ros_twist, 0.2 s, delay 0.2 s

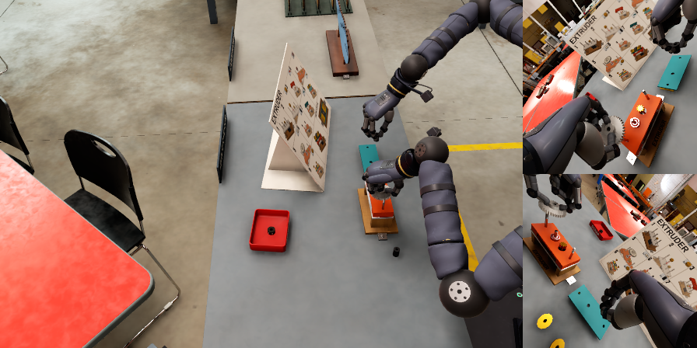R 505 -190 961, 0 0 -100, 83 56 0, 6, tips 15 35 124, 24 55 125, 7 56 125, -9 41 58, -21 41 52. L 474 61 976, 0 0 -100, -96 27 0, 7, tips 18 -30 107, 18 -61 108, 6 -44 64, -10 -41 57, -21 -41 52. Base. Camera 488 973 1923, 23 -68 -70, -96 -25 -7

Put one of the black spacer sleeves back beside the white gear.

right_twist: {linear: {x: 0.000, y: 0.000, z: 0.000}, angular: {x: 0.00, y: 0.00, z: 0.00}}
right_gripper: {position: 0.000}
right_thumb: {thumb_x: 0.000, thumb_y: 0.000, thumb_z: 0.000}
right_index: {index_x: 0.000, index_y: 0.000, index_z: 0.000}
right_middle: {middle_x: -0.003, middle_y: -0.002, middle_z: -0.005}
right_ring: {ring_x: 0.000, ring_y: 0.000, ring_z: 0.000}
right_little: {little_x: 0.000, little_y: 0.000, little_z: 0.000}
left_twist: {linear: {x: -0.001, y: -0.033, z: -0.038}, angular: {x: 0.00, y: 0.00, z: 0.00}}
left_gripper: {position: 0.000}
left_thumb: {thumb_x: 0.000, thumb_y: 0.000, thumb_z: 0.000}
left_index: {index_x: 0.000, index_y: 0.000, index_z: 0.000}
left_middle: {middle_x: 0.000, middle_y: 0.000, middle_z: 0.000}
left_ring: {ring_x: 0.002, ring_y: -0.009, ring_z: -0.002}
left_little: {little_x: 0.000, little_y: 0.000, little_z: 0.000}
cmd_vel: {linear: {x: 0.000, y: 0.000}, angular: {z: 0.00}}
